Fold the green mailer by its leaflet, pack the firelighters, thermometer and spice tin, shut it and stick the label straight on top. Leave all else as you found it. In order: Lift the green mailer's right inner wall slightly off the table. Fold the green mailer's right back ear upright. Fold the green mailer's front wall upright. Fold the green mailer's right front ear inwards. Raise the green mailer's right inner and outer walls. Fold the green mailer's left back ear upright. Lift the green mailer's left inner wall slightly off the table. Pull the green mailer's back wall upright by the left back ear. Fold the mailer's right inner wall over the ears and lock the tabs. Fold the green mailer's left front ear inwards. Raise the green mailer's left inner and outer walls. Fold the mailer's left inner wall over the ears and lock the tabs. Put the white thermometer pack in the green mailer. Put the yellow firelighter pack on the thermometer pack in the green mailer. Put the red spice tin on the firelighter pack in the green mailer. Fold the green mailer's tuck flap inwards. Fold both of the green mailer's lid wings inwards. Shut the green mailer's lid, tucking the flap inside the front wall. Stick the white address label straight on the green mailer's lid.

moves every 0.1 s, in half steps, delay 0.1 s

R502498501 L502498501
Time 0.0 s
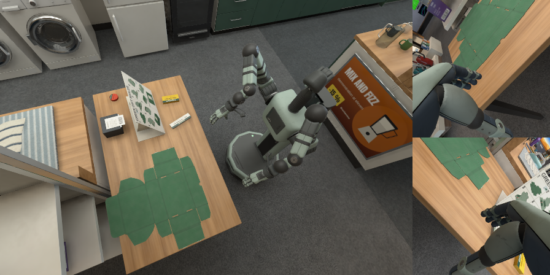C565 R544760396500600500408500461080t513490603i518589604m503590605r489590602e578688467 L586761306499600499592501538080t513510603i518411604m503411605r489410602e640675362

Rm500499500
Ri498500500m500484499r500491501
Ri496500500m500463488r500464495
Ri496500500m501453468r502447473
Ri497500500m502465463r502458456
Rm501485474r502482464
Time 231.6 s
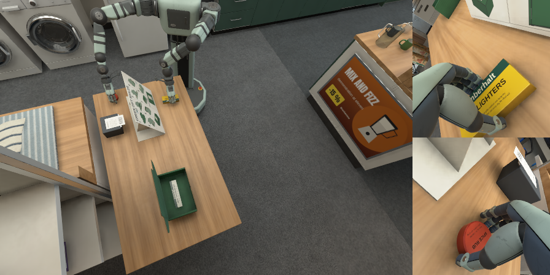C565 R363797455500600500528500404061t513505605i517587605m503571605r489574602e357699529 L459797458500600500473500596053t513496604i518431605m503430605r490426602e498704496

Rt500503500i500499500m500499500r501500500 Lm500505500r500504500
Rt500509500i500495502m500498500r500501500 Lt500495500i500502500m501500500r500506500
Rt500514499i500493502m500497499 Lt499489500i499505500m500501500r500508500
Rt500514499i500494502m500495499 Lt500483499i499508499m500502499
Ri500494501m501492499r500499500 Lm500504499r500502499
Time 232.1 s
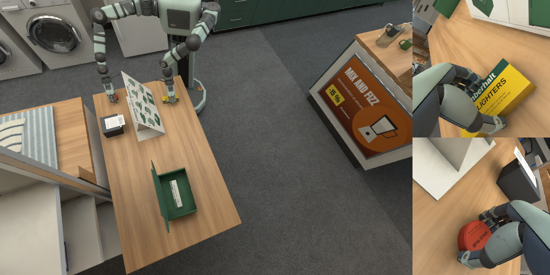C565 R363797455500600500528500404055t513509605i517581607m503573605r489573602e357699529 L459797458500600500473500596051t513495604i518432605m503431605r490432603e498704496

Rm501489499 Lt500483499i500509499m500505499r500502499
hold
R501498503t499510499i500499500r500499500 Lt499484499
hold
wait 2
R503466503 L501470503
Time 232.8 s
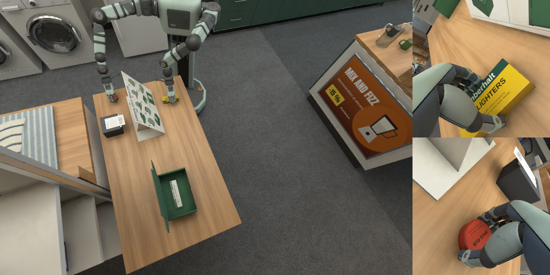C565 R363797455500600500528500404052t514510605i517576607m503574605r489572602e357699529 L459797458500600500473500596050t513494604i518432605m503432605r489432602e498704496

R505436509 L502440505500502500500
R515426532 L511418515500510500500
R529438561 L524414531500520500500
R539456585e465498594 L536418545500530500500
R547468598501500498500 L541426553500536500500
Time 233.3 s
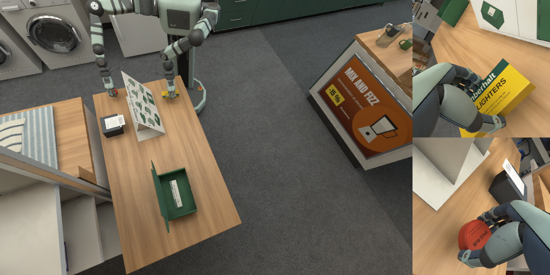C565 R365784461500600500528500404052t513510605i517576607m503573606r489572602e352691540 L461782460500600500480500598050t513494604i518432605m503432605r489432602e504691494

R549476604 L537440547500532500500e564450497
R555478600 L529458535500524500500
R556478598e507610617 L516478519
R549476597e522590601 L506492507501504498500
R536480588e526560581
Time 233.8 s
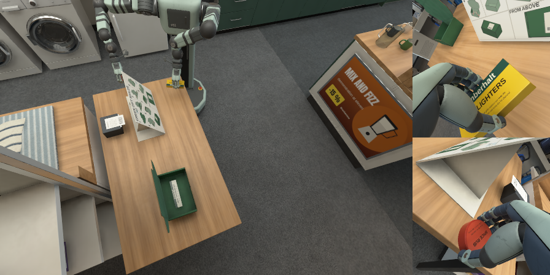C565 R378777486500600499528499404052t513510605i517576607m503573606r489572602e347711573 L469769470500600500504500600050t513494604i518432605m503432605r489432602e518678493

R526484564e521536556
R516490536
R507496514
L502498501
hold
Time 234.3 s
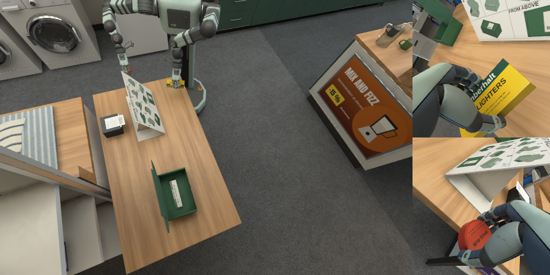C565 R383774500499600499528500404052t513510605i517576607m503573606r489572602e352721586 L469769470501600500504500600050t513494604i518432605m503432605r489432602e518678493

Rt498511499m501489498r500499500
hold
B500503500
B501514500
B502530500
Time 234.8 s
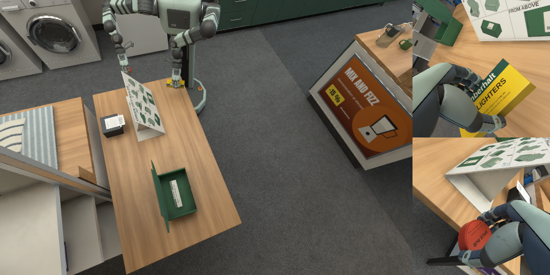C565 R383774500500600500528500404052t513510605i517576607m504573605r489571602e352721586 L469769470501600500504500600050t513494604i518432605m503432605r489432602e518678493

B502545500
B502553500
B503556500
B503552500
L490498503500500500500 B502543500
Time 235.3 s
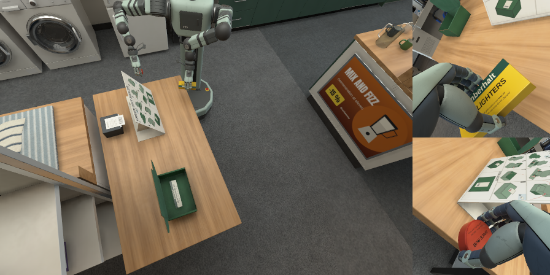C565 R407774498499600500528500404052t512510605i517576607m504573605r489571602e374720584 L493769468500600500504500600050t513494604i518432605m503432605r489432602e541678491

Lt498484499 B501528500
B501512500
B502503499
R492502503 B504503496
B506508493
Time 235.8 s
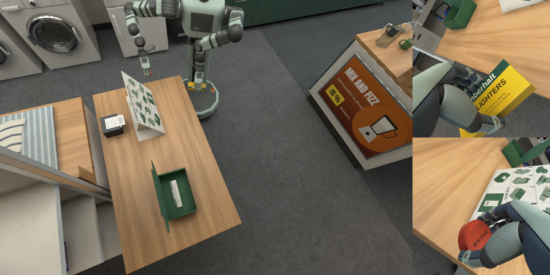C565 R419774497500600500527500404052t512510605i517576607m504573605r489571602e388721583 L505769467500600500504500600050t511495604i518433605m503432605r489432602e554678489

B509513491
Rt500511499 Lt501484499 B511517488
B514521485
B517524482
B519526480
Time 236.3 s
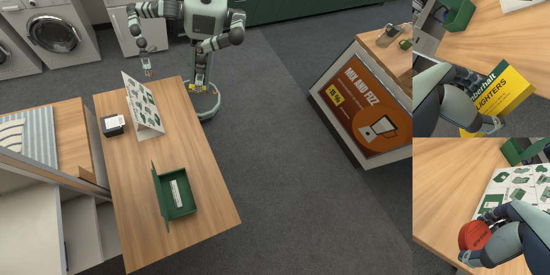C565 R423774495499600500524500403052t513510605i517576607m504573605r489571602e394721582 L508769462500600500508500600050t512495604i518433605m503432605r489432602e558678483

B521530478
B524533475
B527536473
B528539471
B530542469
